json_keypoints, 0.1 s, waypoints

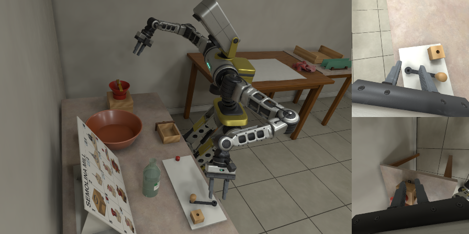R 508 -315 243, 45 25 -86, -75 -40 -52, 22. L 159 648 69, 5 54 -84, 99 -10 0, 42. Base. Camera 472 1246 856, -14 -81 -57, -99 9 12
{"right": {"points": [453.1, -345.1, 346.1, 523.5, -306.9, 254.3, 491.9, -323.8, 232.6]}, "left": {"points": [153.1, 583.6, 170.2, 190.3, 645.2, 69.3, 128.5, 651.6, 69.5]}, "base": [0.0, 0.0, 0.000]}

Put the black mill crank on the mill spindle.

{"right": {"points": [453.5, -345.2, 346.6, 523.6, -306.8, 254.6, 492.0, -323.7, 233.0]}, "left": {"points": [153.0, 584.3, 155.6, 190.3, 644.8, 54.1, 128.6, 652.0, 54.7]}, "base": [0.1, 0.1, 0.000]}
